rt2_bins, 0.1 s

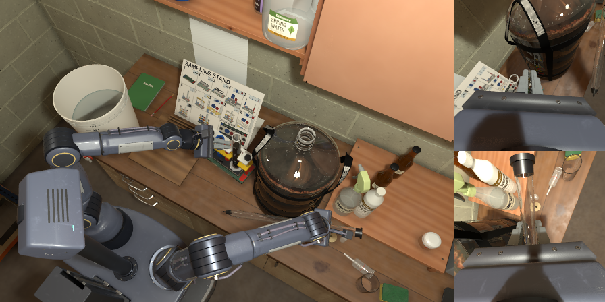R 428 -571 303, 40 -26 -88, -89 -34 -30, 27. L 497 -135 382, 56 -59 -59, -83 -46 -33, 5. Base. Camera 8 -456 1448, 39 25 -89, 51 -86 -2

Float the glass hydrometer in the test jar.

0 125 124 107 132 136 123 255 135 128 148 115 119 133 243 128 128 128
